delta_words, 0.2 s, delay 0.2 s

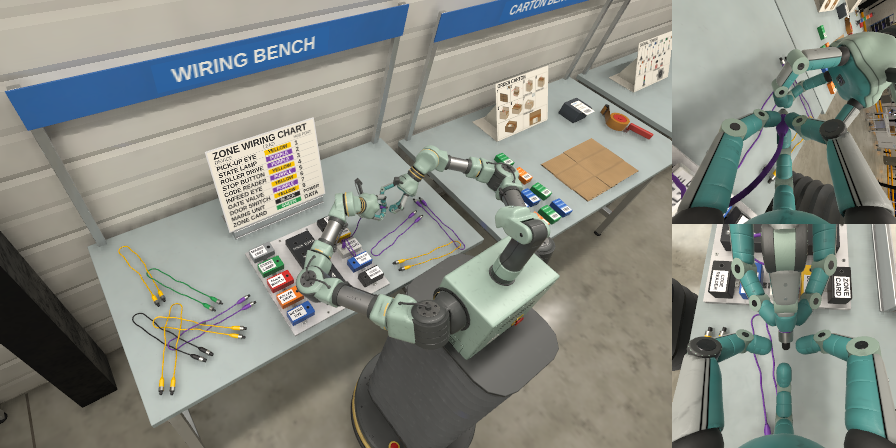R 301 1181 1058, -52 77 -37, -20 31 93, 30, tips 0 -23 132, 20 11 133, -19 11 132. L 273 1154 1038, 64 57 51, 46 -82 33, 8, tips 0 10 146, 11 -6 146, -11 -6 146. Base. Camera 1332, 7 77 63, 100 -9 0

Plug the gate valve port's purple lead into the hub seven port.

R right 43 down 13 near 81 tipaway 19 ccw 19 tipright 9 open 40t500479515i518510513m482511514 L left 54 up 9 near 29 tipnear 21 ccw 16 tipright 4 close 8t500483490i479512486m520511487 B500500500
